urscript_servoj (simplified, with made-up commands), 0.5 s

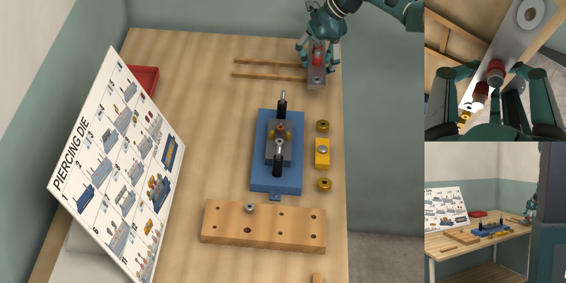R joints 20 40 46 36 -64 116, 622 -129 839, 2 0 -100, -82 -57 -2, 46, tips 0 -39 154, 24 14 152, -24 14 152. Torso joints 725. Base. Camera -131 1168 1849, 49 -57 -66, -75 -66 0
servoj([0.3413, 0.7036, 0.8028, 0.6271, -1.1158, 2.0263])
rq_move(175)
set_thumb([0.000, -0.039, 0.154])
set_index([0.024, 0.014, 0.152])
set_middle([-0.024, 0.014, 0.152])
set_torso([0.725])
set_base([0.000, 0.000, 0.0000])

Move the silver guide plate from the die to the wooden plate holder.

servoj([0.3421, 0.7264, 0.6704, 0.6787, -1.0230, 1.9318])
rq_move(167)
set_thumb([0.000, -0.041, 0.152])
set_index([0.033, 0.019, 0.152])
set_middle([-0.033, 0.019, 0.152])
set_base([0.000, 0.000, 0.0001])
